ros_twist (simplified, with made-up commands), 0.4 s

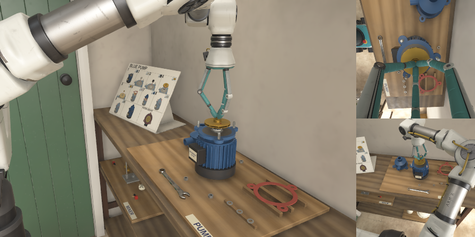R 629 -50 202, 1 0 -100, 86 -51 1, 1, tips 0 -6 197, 6 4 197, -6 4 198. Camera 176 -742 460, 40 86 -31, 91 -42 1

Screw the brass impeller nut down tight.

twist: {linear: {x: 0.000, y: 0.000, z: 0.000}, angular: {x: 0.00, y: 0.00, z: -0.67}}
gripper: {position: 0.044}
thumb: {thumb_x: 0.000, thumb_y: 0.010, thumb_z: -0.007}
index: {index_x: -0.012, index_y: -0.005, index_z: -0.010}
middle: {middle_x: 0.013, middle_y: -0.008, middle_z: -0.011}
